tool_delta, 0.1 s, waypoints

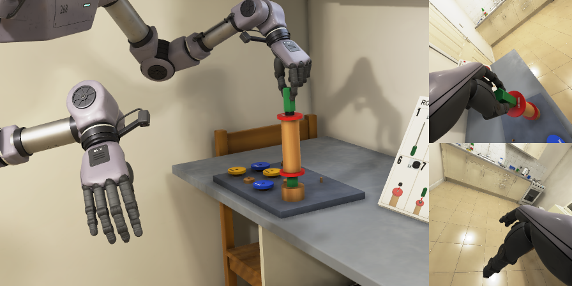R -162 394 1109, 23 97 -7, 7 -9 -99, 96, tips 15 -12 123, 26 105 124, 5 106 125, -16 106 122, -40 102 103. L 170 326 1798, 0 100 1, -53 -1 85, 13, tips 14 -25 124, 22 -63 125, 5 -44 64, -12 -42 56, -27 -39 52. Base. Camera 623, -2 24 97, 100 7 0

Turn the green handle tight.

R500500500500500500500 L500500500501500533487t502487497i499512496m500500499r500499499l500500500 B500500500
